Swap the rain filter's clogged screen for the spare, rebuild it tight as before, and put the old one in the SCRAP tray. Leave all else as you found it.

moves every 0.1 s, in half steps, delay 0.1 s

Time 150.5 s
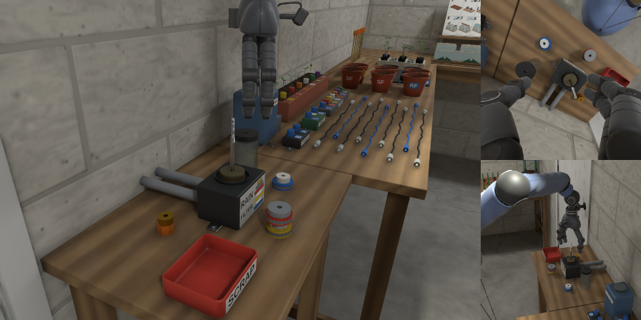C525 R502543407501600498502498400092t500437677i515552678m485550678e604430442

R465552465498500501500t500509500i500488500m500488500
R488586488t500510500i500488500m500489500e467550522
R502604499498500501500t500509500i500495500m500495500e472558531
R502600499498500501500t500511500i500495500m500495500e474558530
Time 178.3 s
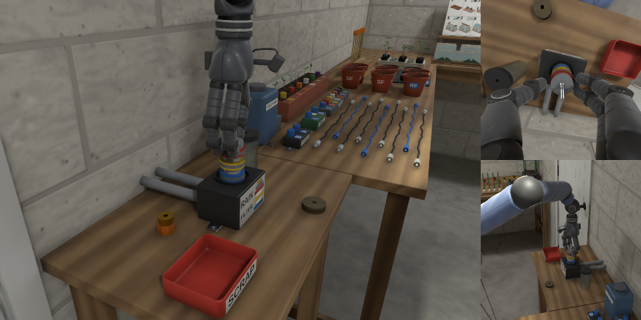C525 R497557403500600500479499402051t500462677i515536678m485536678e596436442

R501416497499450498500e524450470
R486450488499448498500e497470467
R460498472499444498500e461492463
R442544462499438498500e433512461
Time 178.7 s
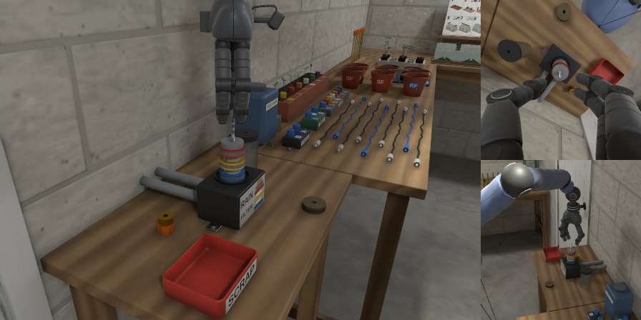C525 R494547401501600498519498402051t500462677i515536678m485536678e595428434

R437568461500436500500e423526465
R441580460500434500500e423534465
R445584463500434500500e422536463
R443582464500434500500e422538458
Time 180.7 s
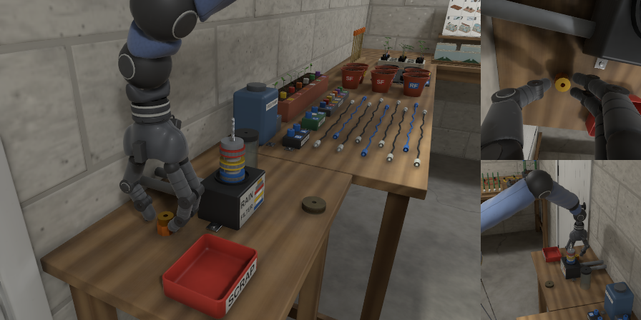C525 R467591384503600498594496466034t500472676i515528677m485528678e559447414

Rt500499501i500501501m500500501
Rt500503501i500497501m500496501
Ri500497501m500496501
R501498497t500504500i500495500m500495500
Rt500505500i500495500m500494500
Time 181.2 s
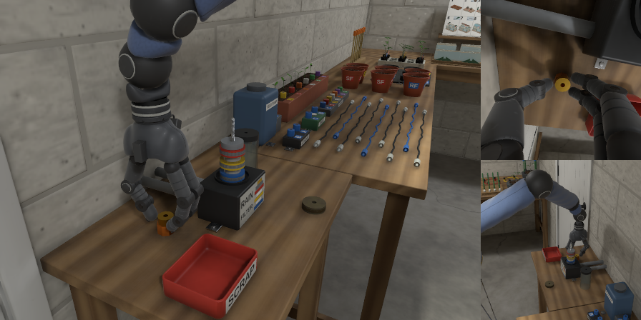C525 R467591384503600498594496466028t500475677i515526678m485524679e559447414

Rt500505500i500495500m500494500
Rt500505500i500495500m500494500
Rt500499500i500498500m500494500
Rt500502499i500498499m500498499
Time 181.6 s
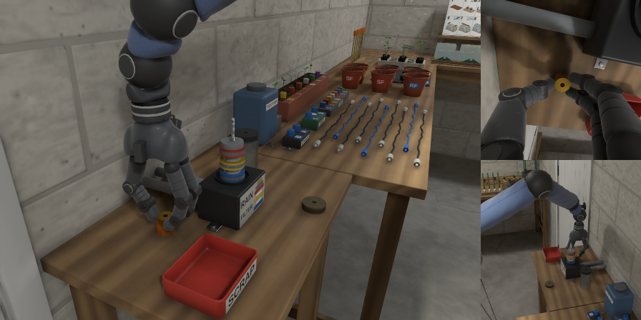C525 R467591384503600498594496466019t500479677i515522679m485519679e559447414

Rt500506498i500496499m500496498
Rt500508497i500496498
Rt500506498i500497499
R501494497t500506498i500496499m500495498
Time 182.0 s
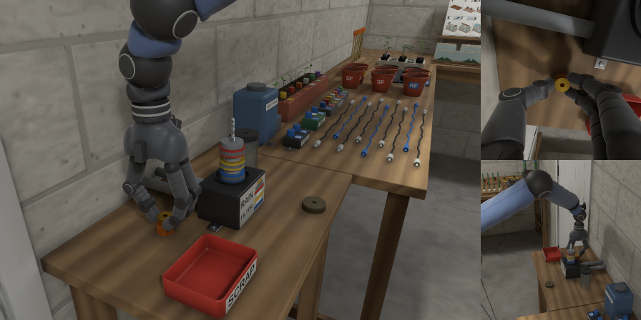C525 R467591384503600498594496466017t500480676i515521678m485518678e559447414

R501490497
R501486497
R502470499500482500500
R502448499502452499500t500506498
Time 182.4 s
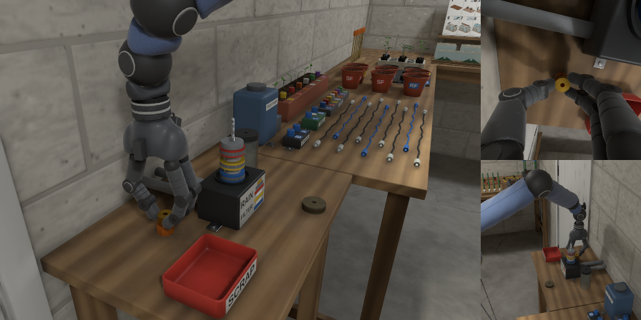C525 R468589384503600498594496467017t500480676i515521678m485518678e560445413

R503430498502432499500t500507498i500495498e516456472
R508424498502424499500m500494498e523452472
R509422504500418500500t500508498i500494498e527440460
R516416507500410500500e536426448
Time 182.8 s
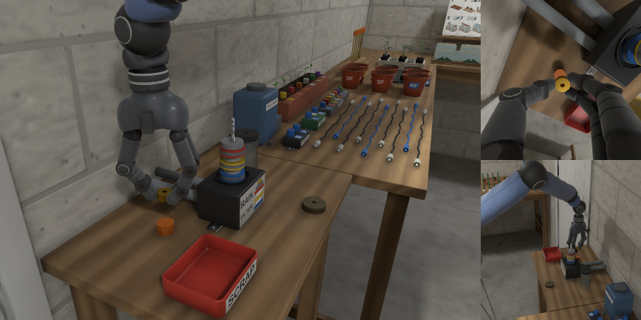C525 R469574385504600501598496518017t500480676i515521678m485518678e566432406

R525412511502402499500t500508497
R535412516502400499500
R544420523502400499500
R555430530502398499500
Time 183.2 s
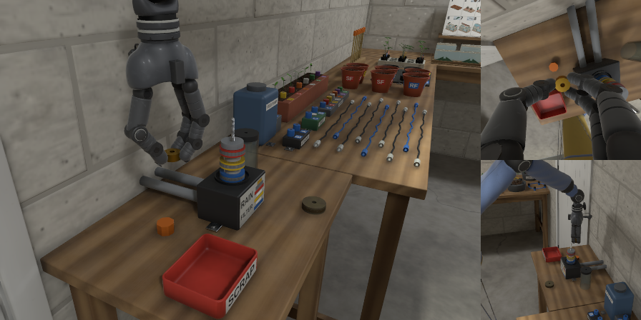C525 R474556388502600503561496579016t500480676i515520678m485518678e578414394

R564440534501398497500
R571448537499400498500e573442470
R572458539499402498500
R568478536502406499500
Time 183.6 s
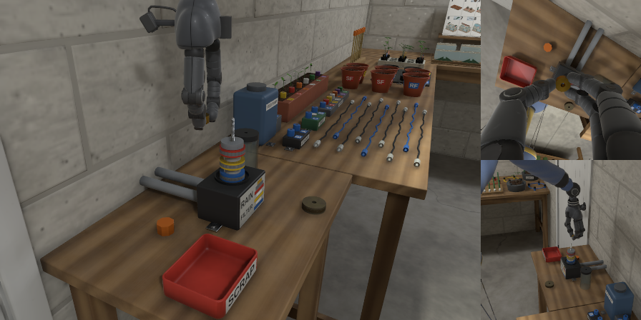C525 R488544396499600504490496599016t500481676i515520678m485518678e596400387

R556496532502416499500e540478497
R531510517501444497500e516498519
R510516506499474498500e497510525
R501512497e491510517
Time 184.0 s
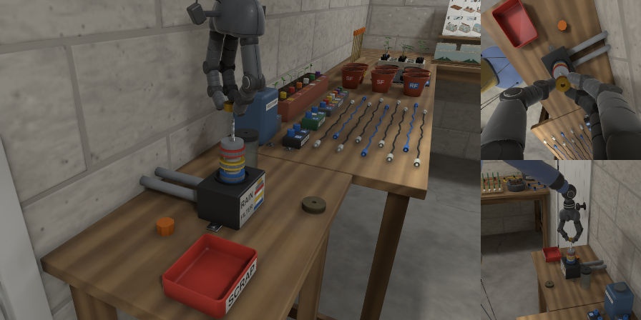C525 R498544402497600503442496581016t500481676i515520678m485518678e601398389

R500502496502498499500e494504506
hold
hold
hold
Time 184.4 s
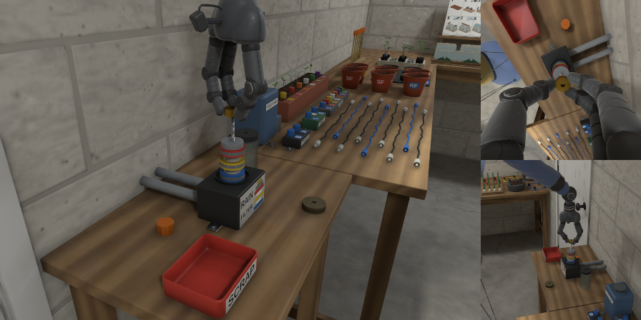C525 R498545402498600503440496580016t500481676i515520678m485518678e601398389

hold
hold
R498498497
hold
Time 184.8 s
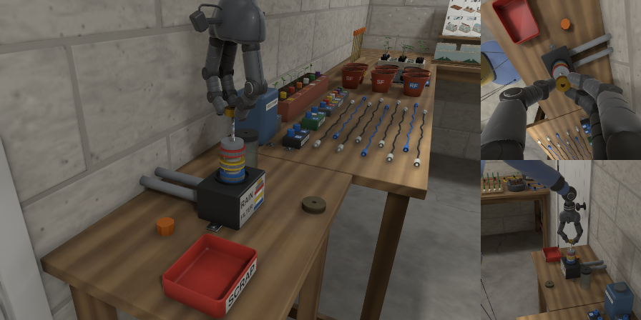C525 R498546402498600503440496580016t500481676i515520678m485518678e601398389

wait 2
R501498497
R503500498e502506520
R503502498501500502500e500510528
R502506499e497510525
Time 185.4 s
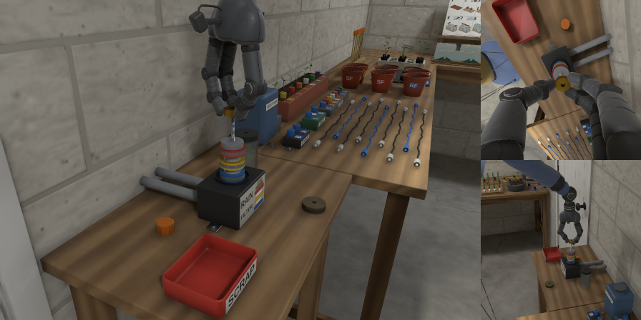C525 R498546402498600503441496580016t500481676i515520678m485518678e601399392

R501510497e492512519
R501510497e491512517
hold
hold
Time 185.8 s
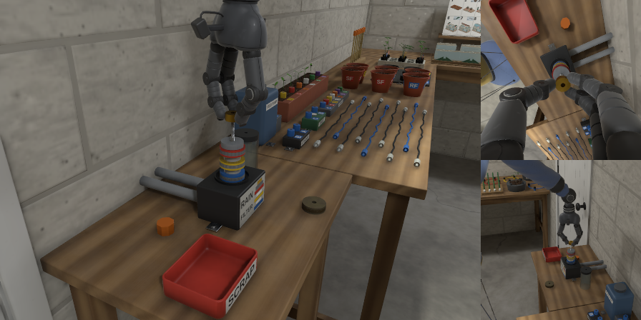C525 R499548402497600503441496580016t500481676i515520678m485518678e601400395

hold
R500498496
hold
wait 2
R500512496e490516527
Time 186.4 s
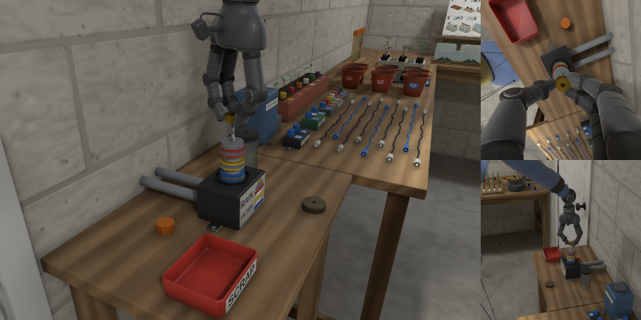C525 R498548402497600503441496580016t500481676i515520678m485518678e601400395

R500526496e485528549
R500530500e485530549
R499522498e488524535
R501510497
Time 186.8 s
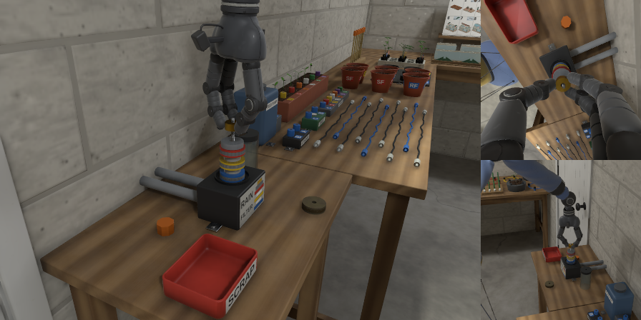C525 R498554402497600503441496580016t500481676i515520678m485518678e599405403

R501500495
hold
hold
hold
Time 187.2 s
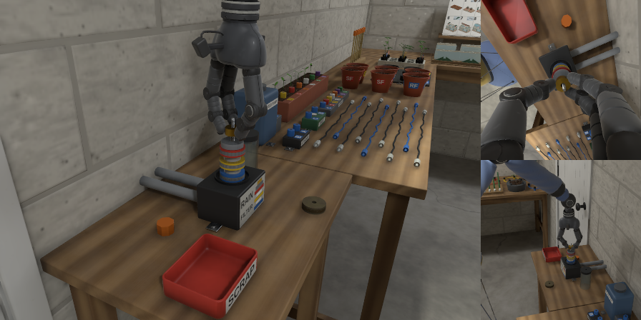C525 R499555402497600503440496580016t500481676i515520678m485518678e598406404

hold
hold
R499496498
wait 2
R501498497
hold
R501498497
R501500497e496512521
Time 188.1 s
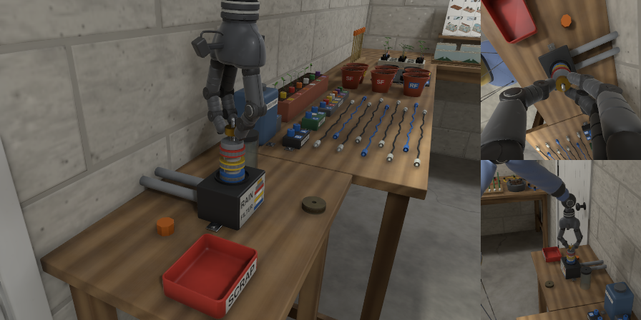C525 R498555402497600503440496580016t500481676i515520678m485518678e598406404

R501504497e496516528
R501508497e493516523
R501508497e491514517
R500508496500500500500e490512515
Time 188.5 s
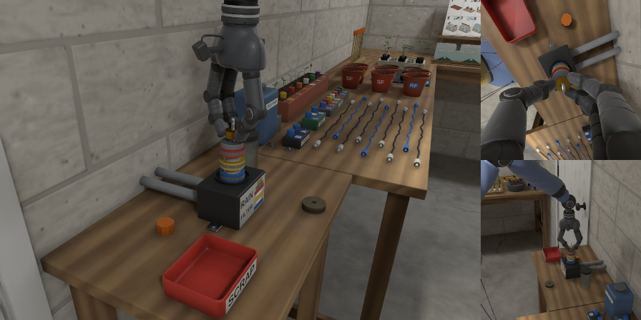C525 R499556402497600503441496580016t500481676i515520678m485518678e598408408

R501508497e492512514
R501496497e497504502
hold
hold
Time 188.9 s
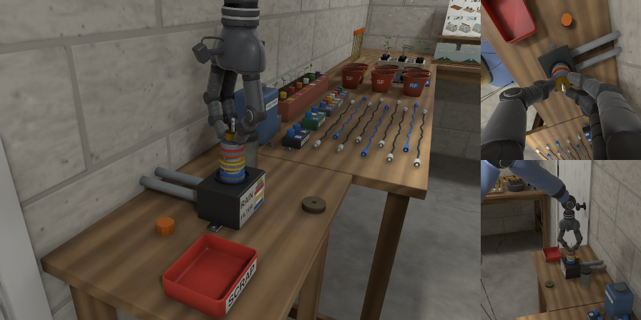C525 R499557402497600503441496580016t500481676i515521678m485518678e598409409

Rt500506498m500493498
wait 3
R500498496500520500500
R498500497500548500500
R498500497500562500500
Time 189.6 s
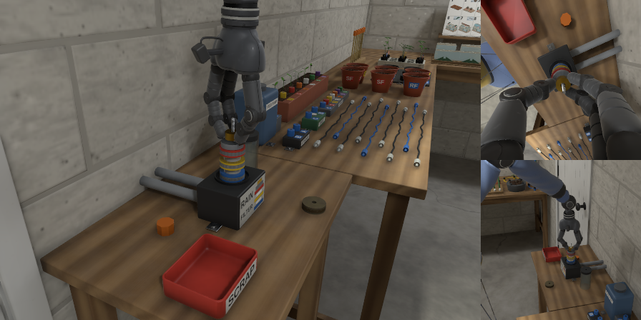C525 R498557402498600504449496586016t500481676i515521678m485518678e597410411

R497500495500566500500
R498500497498566501500
R498498497498566501500
R498498497500566500500
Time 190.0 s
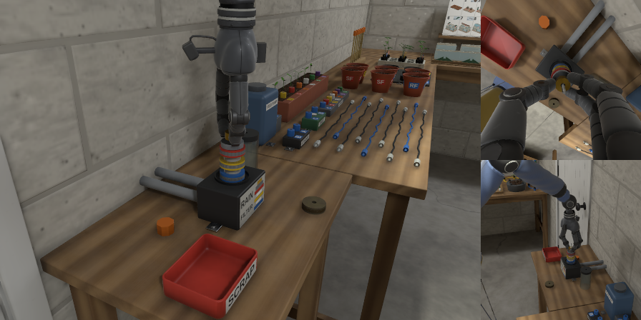C525 R498557402499600504496496600016t500480676i515520678m485518678e596414416

R497500495500566500500
R497500495500566500500
R498498497500566500500
R498498497500566500500
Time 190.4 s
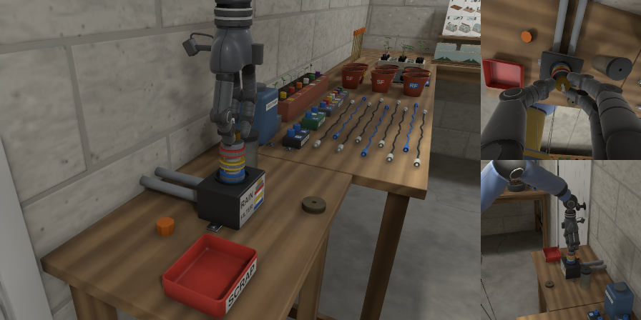C525 R497557402502600503550496586016t500480676i515520678m485518678e595419422

R498498497500566500500
R498498497500566500500
R499500498498566501500
R499498498498566501500
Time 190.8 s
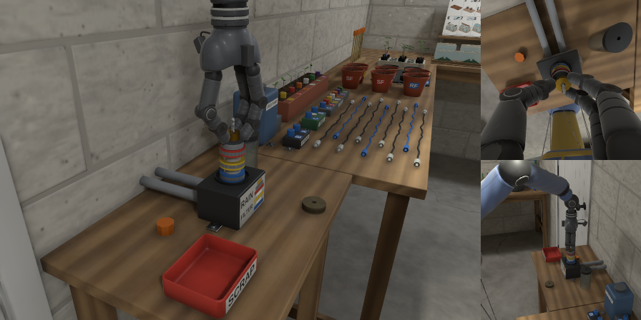C525 R497557402503600502582496557016t500480676i515520678m485518678e594424428

R499498498500566500500
R499500498500566500500
R499500498500564500500
R499498498500564500500
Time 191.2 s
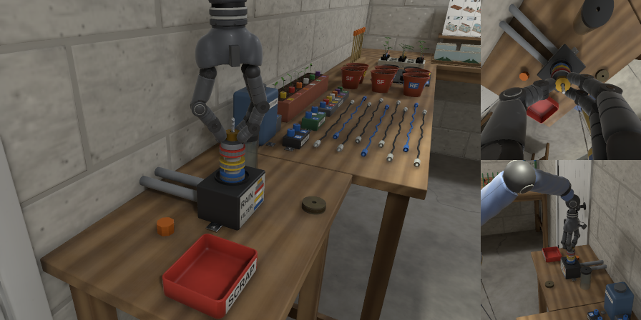C525 R497557402504600500600496505016t500480676i515520678m485517678e593430434

R499498498500566500500
R499500498500566500500
R500500500498566501500
R500498500498566501500
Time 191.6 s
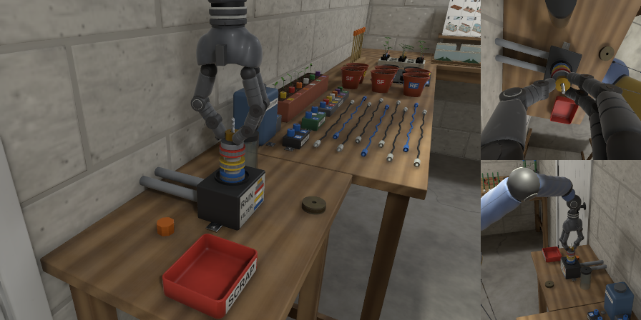C525 R497557403503600499593496462016t500480676i515520678m485517678e594436440

R502498499500566500500
R501498497500566500500
R501498497500566500500t500508497i500496499
R502500499500566500500
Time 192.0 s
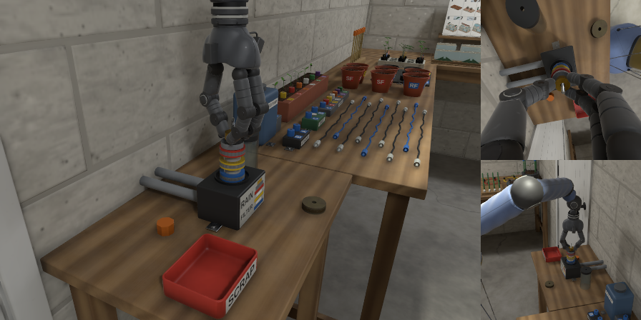C525 R497557403502600497558496419016t500480676i515520678m485517678e595441445

R502500499500564500500
R502498499498564501500
R502500499498566501500
R502500499499566498500
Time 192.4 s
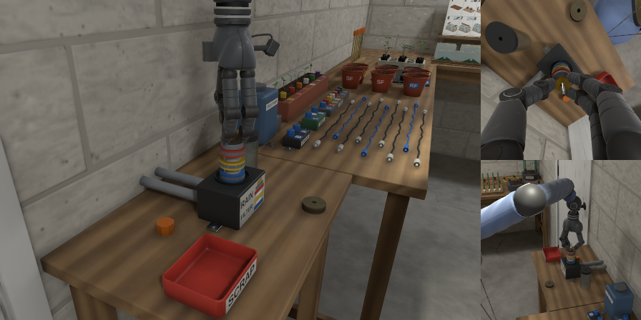C525 R497557403500600496519496402016t500480676i515520678m485518678e596447450

R502498496499566498500
R502498496500566500500
R502500496500566500500
R502498496500566500500
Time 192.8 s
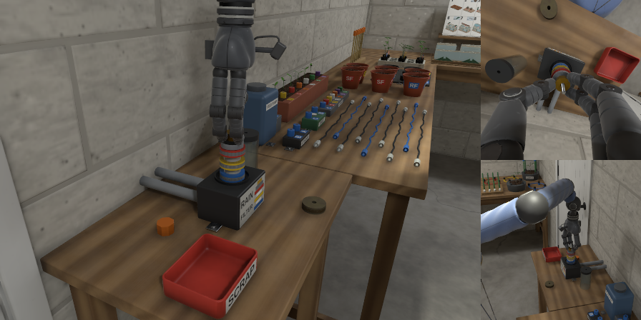C525 R498557403499600496470496405016t500480676i515520678m485517678e596452454

R502498496500566500500
R502498496500566500500
R502498496500566500500
R501500495500566500500
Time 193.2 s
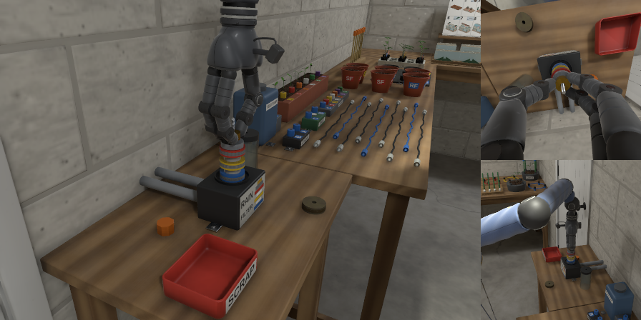C525 R498557403497600498424496436016t500480676i515520678m485518678e596456456

R501498495500566500500
R501498495498564501500
R501500495498564501500
R501500495500566500500
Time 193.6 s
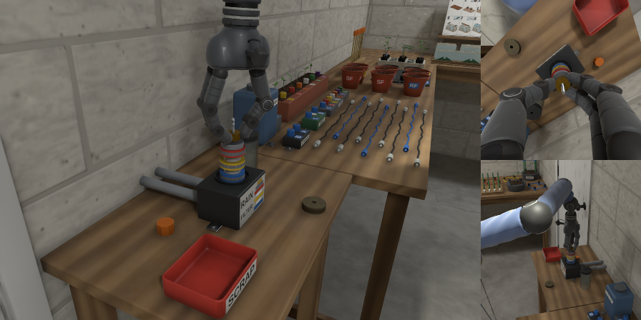C525 R498557403496600499404495473016t500480676i515520678m485518678e595460458

R501498495500566500500
R500498496500566500500
R500500496500566500500
R500498496500552500500
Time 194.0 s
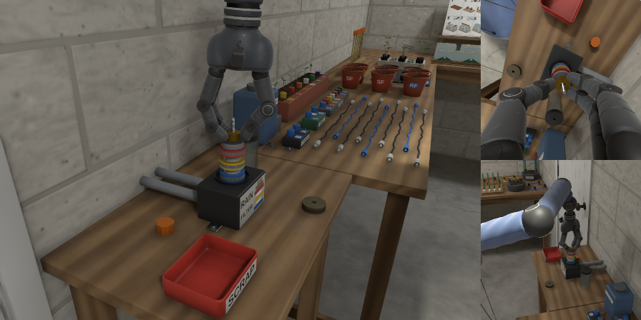C525 R498557403496600501403496523016t500480676i515520678m485518678e593463458

R500498496500524500500
hold
R501498497500500500500
hold
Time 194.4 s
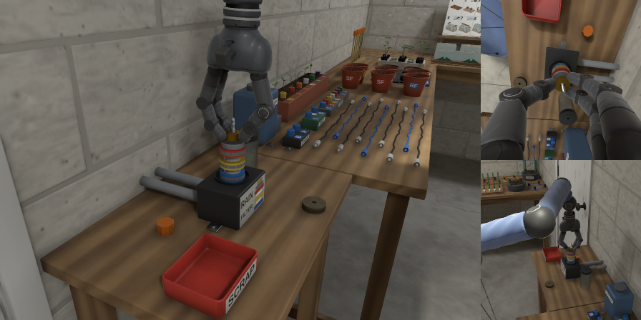C525 R499557403496600502408496539016t500480676i515520678m485518678e593464458

R501500497500494500500t500504499i500498500m500496499e504484495
R501500497500484500500t500499500i500499500m500499500e509464488
R499498498500460500500t500498500i500501500m500502500e512466488
R499498498500432500500t500497500i500503500m500503500
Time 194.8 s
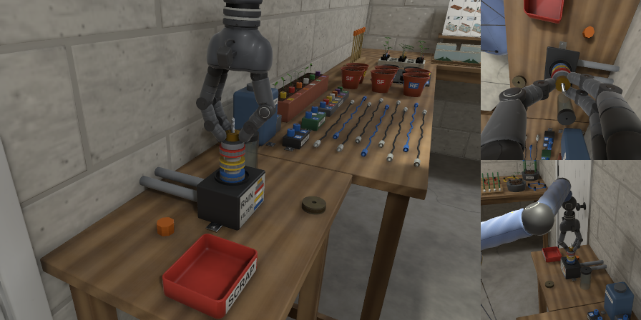C525 R499557403496600501405496530018t500479676i515521678m485518679e595457456

R500500500502414499500t500497500i500504500m500504500e511488498
R498498501502408499500t500494500i500506500m500509500
R499498498502406499500i500506500m500510500e507486496
R498498497500406500500m500508500
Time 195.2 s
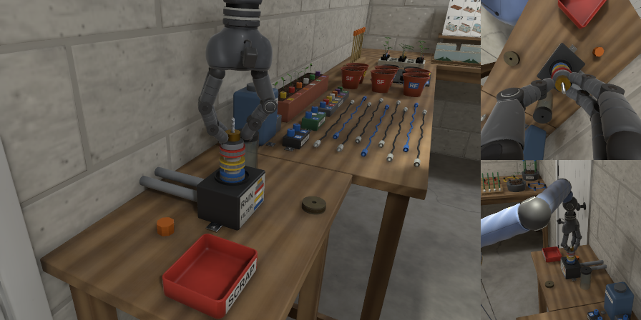C525 R498557403496600499405496468028t500474677i515526678m485524678e596454455

R497498499500408500500i500500499m500502500e503484493
R497496499500408500500i500499500m500499500
R497496499503406501500
R498498497503406501500e497480483
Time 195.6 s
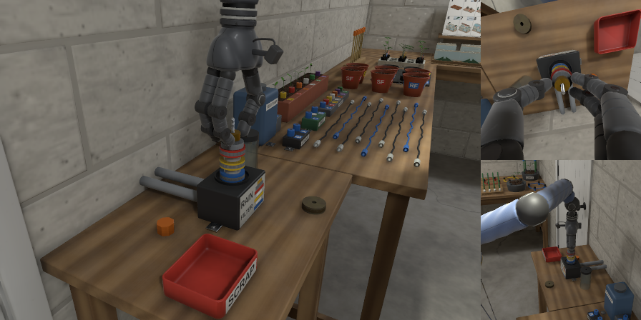C525 R498557403498600496449496414033t500472676i515527678m485528678e596450453

R498498497502406499500
R496496498502406499500e494474478
R496498498500404500500
R498496497500404500500
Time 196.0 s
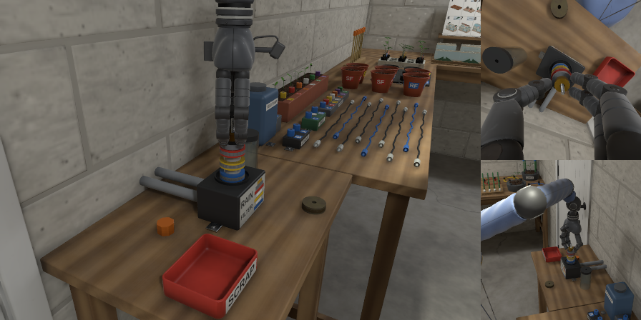C525 R497557403501600496517496402032t500472676i515527678m485527678e595444448

R500498496503404501500e492472472
R500498496503406501500
R498496492500410500500
R497496495500414500500
